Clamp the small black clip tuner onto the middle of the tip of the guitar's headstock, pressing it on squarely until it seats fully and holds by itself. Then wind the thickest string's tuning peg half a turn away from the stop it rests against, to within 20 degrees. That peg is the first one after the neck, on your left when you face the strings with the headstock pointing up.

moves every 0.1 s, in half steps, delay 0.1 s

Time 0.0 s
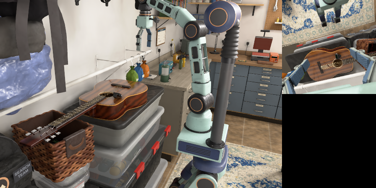C521 R509559601500600499458499409138e570526549

hold
R498500499501500503500
R496502500502500505495
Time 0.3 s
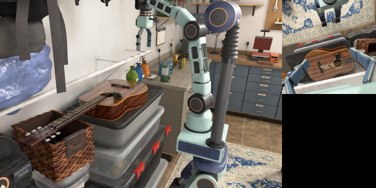C521 R509559601500600499458499409138e570526549

R489506500506502511500
R482508501509502519491
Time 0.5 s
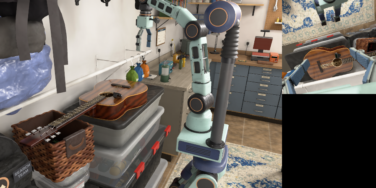C521 R508559601497600500458499409134e570525549

R476510500513502525500
R471512500516504532500
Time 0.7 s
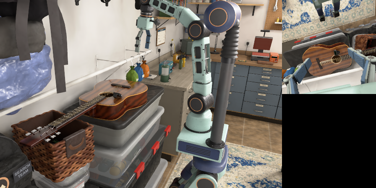C521 R505560602489599504457499410128e574525546

R477508498513502525500
R489502500
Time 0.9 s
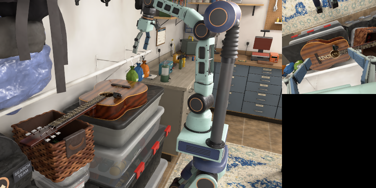C521 R503562602480598509456499410128e580524541

hold
Re508500506
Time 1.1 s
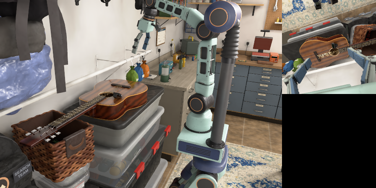C521 R502562602476596512456500410128e582524539

hold
R501500498
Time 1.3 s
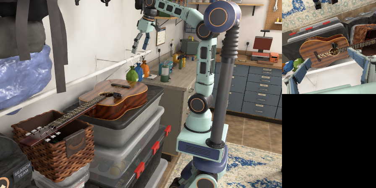C521 R502562601475596512456499410128e582524539

hold
R497502501503500503494e515502505
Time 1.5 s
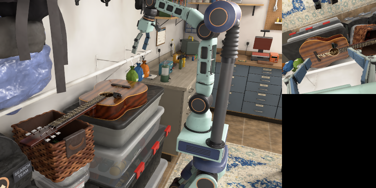C521 R502562601475596512456499410128e583524540

R485506500508502517500e545502498
R472510498514502528490
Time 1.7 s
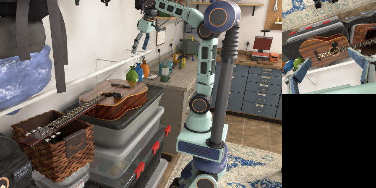C521 R501562602473595513455500410123e584524540

R471512500517504534500
R468512499517504534495
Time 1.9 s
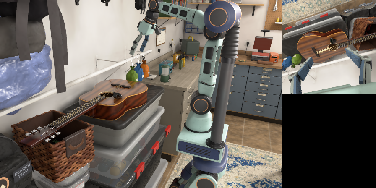C521 R498564602463591519454500411117e591524539

R468510499517502534500
R467512500517502536495
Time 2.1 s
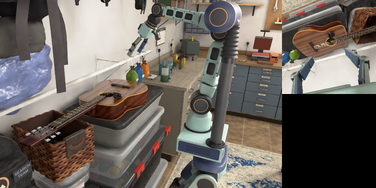C521 R494565602452584525453500412112e598525537

R468512499517504536500
R468512499517504534495
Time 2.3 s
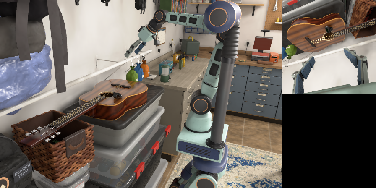C521 R491567602442575531452499412107e604526535

R468510499517502534500
R470510499517502534494
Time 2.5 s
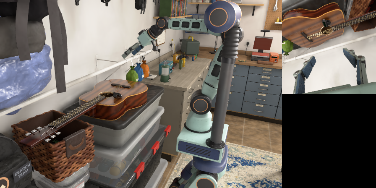C521 R487568602433565536451498413102e609528533

R470512499517504534500
R470510498515504531500
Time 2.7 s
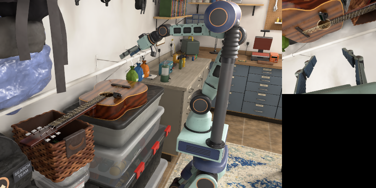C521 R484569602426553541450498413096e612529531

R481506498509502519500e502502495
Re509502513
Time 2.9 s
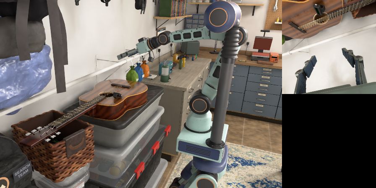C521 R481570602422543545449497414096e612529528

Re512502521
hold
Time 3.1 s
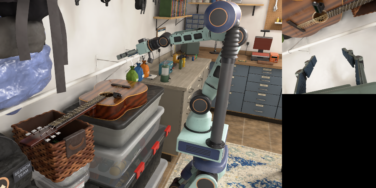C521 R481570602421542545449497414096e613529529

Re512502523
Re514504528
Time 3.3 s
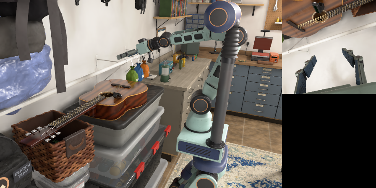C521 R481570602421542545449497414096e614529531

Re513504525
Re513504525
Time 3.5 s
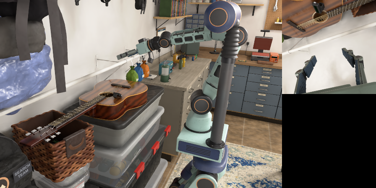C521 R481570602421542545449497414096e616530534

Re512504527
Re513506530
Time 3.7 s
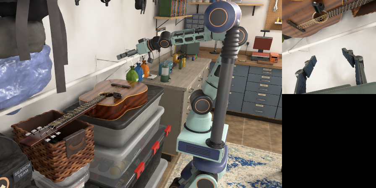C521 R481570602421542545449497414096e617530537

R502500501e514506533
Re514508537
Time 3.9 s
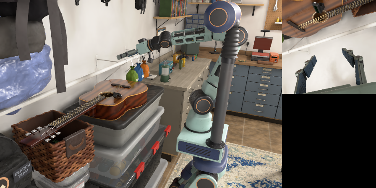C521 R481570602421542545449497414096e618531540

Re512508541
Re513512543
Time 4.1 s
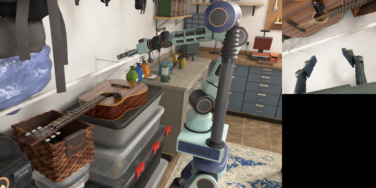C521 R481570602421542545449497414096e620532544

Re514514548
R499498502e513516554
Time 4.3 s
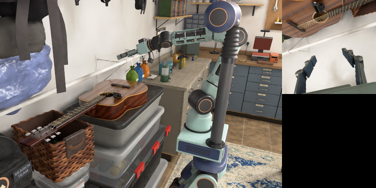C521 R481570602421543545449497414096e621533549

Re511518558
Re510522561
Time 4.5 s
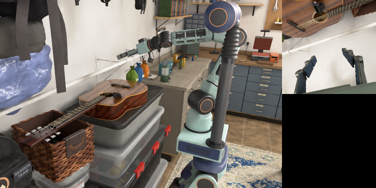C521 R481570602421543545449497414096e623535555

R499500502501500503495e507522558
R490502502506502511500e501504513
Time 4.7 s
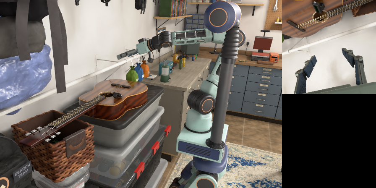C521 R481570602421542545449497414096e624537561

R482506501511502520500e490484469
R478512495512502523496e482480472
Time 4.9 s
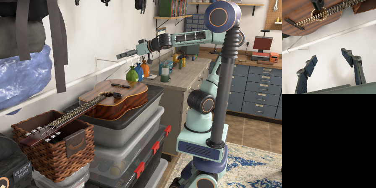C521 R479570603420537547448497414091e624538564

R477512496511502525500e479492508
R478508499509502524500e479504537
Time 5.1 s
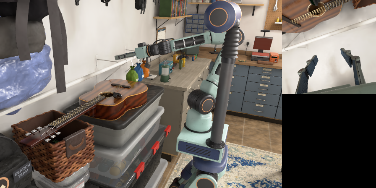C521 R478572602418530549448497415087e622536561

R484502497508500517500e484506536
R491500496504500511500e489502524
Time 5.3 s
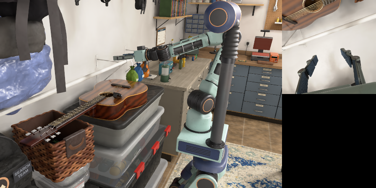C521 R475573602416519550448495415087e620536564

R498498499502500505500
hold
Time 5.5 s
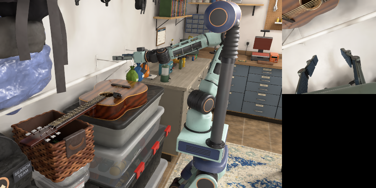C521 R474573602415516551448495415087e618536567

hold
hold
R500502500
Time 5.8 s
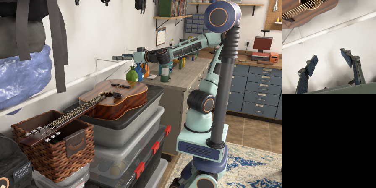C521 R474573602415515551448495415087e618536568

R500508500e500508500
R500518500e500520500
